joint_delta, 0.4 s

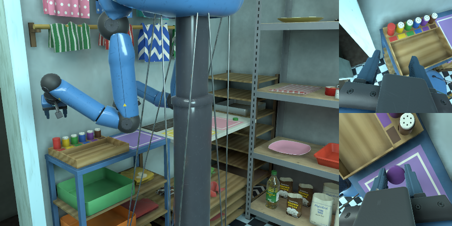R joints -9 5 103 17 -98 -56, 485 -88 848, 12 31 -94, 93 -36 0, 36. L joints 45 -12 137 45 -105 -55, 388 309 985, 61 -36 -71, -50 -86 0, 60. Torso joints 688. Base. Camera -889 970 1323, 66 -71 -24, -74 -68 -1

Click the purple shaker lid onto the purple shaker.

R402582405480537582490 L500500500501500500500 B500500500
